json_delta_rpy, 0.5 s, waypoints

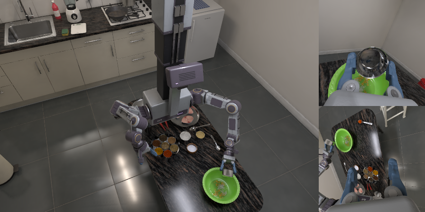R 402 -294 1239, 28 28 -92, 4 -96 -28, 72. L 555 171 1005, 80 -59 -7, -59 -81 3, 68. Base. Camera 938 -471 2305, -60 27 -76, 39 92 1

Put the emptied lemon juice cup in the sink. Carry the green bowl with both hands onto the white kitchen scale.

{"right": {"position": {"x": -0.1, "y": 0.2, "z": -0.1}, "rotation": {"roll": -0.1, "pitch": 0.0, "yaw": 0.0}}, "left": {"position": {"x": -97.7, "y": 174.5, "z": 5.6}, "rotation": {"roll": 14.8, "pitch": 28.4, "yaw": 25.4}, "grip": 0.82}, "base": {"forward": 0.0, "left": 0.2, "turn_left": 0.0}}
